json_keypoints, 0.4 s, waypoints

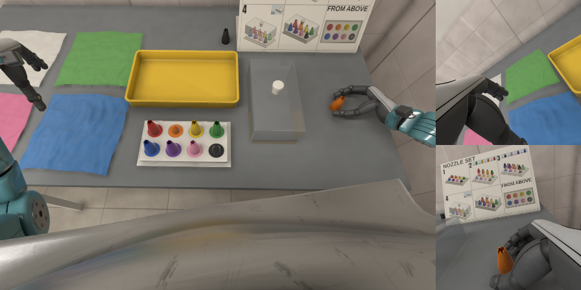R 431 -423 22, 35 71 -61, 90 -44 -1, 50, tips 15 14 125, 21 79 125, 4 79 126. L 481 330 183, 0 0 -100, -98 -19 0, 96, tips 15 12 123, 21 -106 124, 4 -106 125. Base. Head -9 66. Camera 118 -9 547, 40 -6 -91, -15 -99 0
{"right": {"points": [389.8, -508.5, 94.6, 400.1, -407.3, 21.9, 462.7, -438.1, 21.4], "thumb": [15.0, 14.0, 124.7], "index": [21.1, 78.8, 125.2], "middle": [3.8, 78.8, 125.7]}, "left": {"points": [481.4, 330.2, 302.5, 424.5, 319.1, 182.5, 538.4, 340.8, 182.5], "thumb": [15.2, 12.0, 123.1], "index": [21.2, -105.7, 124.2], "middle": [4.1, -106.2, 125.3]}, "base": [0.0, 0.0, 0.000], "head": [-0.150, 1.149]}

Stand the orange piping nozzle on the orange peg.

{"right": {"points": [400.1, -487.3, 118.0, 400.4, -407.1, 22.3, 462.4, -437.7, 21.8], "thumb": [15.2, 13.7, 123.8], "index": [21.0, 78.7, 125.9], "middle": [3.8, 78.4, 125.6]}, "left": {"points": [481.3, 330.2, 302.5, 424.3, 319.2, 182.5, 538.3, 340.8, 182.4]}, "head": [-0.151, 1.149]}
